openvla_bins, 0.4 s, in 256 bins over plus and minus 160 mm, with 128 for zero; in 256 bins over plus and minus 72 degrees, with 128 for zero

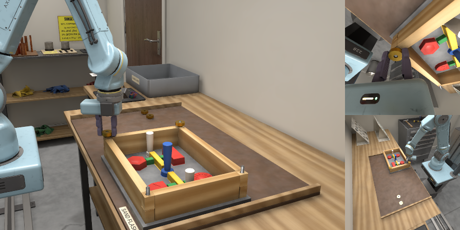R -167 45 941, 0 94 33, 100 3 -7, 28. Base. Camera 445, 1 -95 -32

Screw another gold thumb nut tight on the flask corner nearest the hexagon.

124 131 121 128 208 156 87 128 128 128
